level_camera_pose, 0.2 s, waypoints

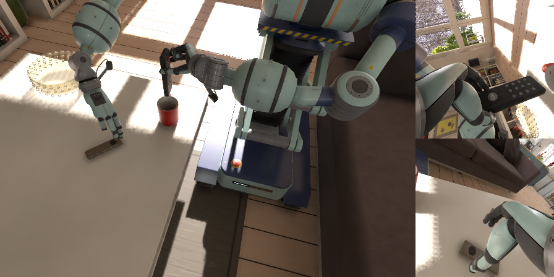R -282 670 506, -4 100 -8, 58 -4 -81, 84, tips 15 -3 125, 24 96 126, 6 97 125, -10 41 66. L -94 491 623, -88 41 21, -22 3 -97, 46, tips 15 -14 124, 24 -76 125, 6 -76 125, -10 -42 56. Camera 761, 6 82 57, 100 -7 0
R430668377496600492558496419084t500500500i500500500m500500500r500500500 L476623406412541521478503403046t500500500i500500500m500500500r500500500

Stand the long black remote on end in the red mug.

R430668377496600492558496419085 L476626407412542522476500403032t502474495i499513497m500513496
